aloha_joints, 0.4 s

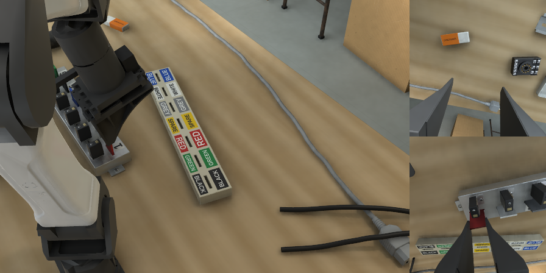R joints 57 -16 132 56 102 57, 168 -128 55, 24 1 -97, 1 100 1, 24. L joints 0 24 78 78 89 1, 396 295 111, 1 -2 -100, -2 100 -2, 75. Camera 25 -660 565, 37 61 -70, 84 -55 -4
[0.001, 0.413, 1.362, 1.357, 1.547, 0.021, 1.00, 1.002, -0.284, 2.310, 0.977, 1.773, 0.997, 0.32]

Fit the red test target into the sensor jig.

[0.001, 0.413, 1.362, 1.357, 1.547, 0.021, 1.00, 1.002, -0.279, 2.343, 0.935, 1.773, 0.998, 0.19]
